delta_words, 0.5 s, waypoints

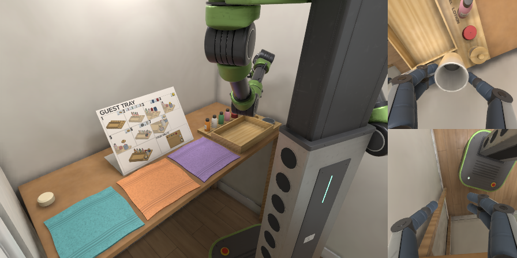R 547 690 966, 0 100 0, -74 0 -67, 55, tips 0 -37 146, 12 36 147, -12 36 147. L 339 505 1268, 0 100 0, -23 0 97, 49, tips 0 33 145, 12 -34 147, -12 -33 146. Base. Camera 677, -1 50 87, 100 2 0

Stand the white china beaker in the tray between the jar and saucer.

R right 0 tipaway 0t500500500i500500500m500500500 L right 21 down 50 away 21 cw 2 close 15t500485496i500514497m500513497 B500500500
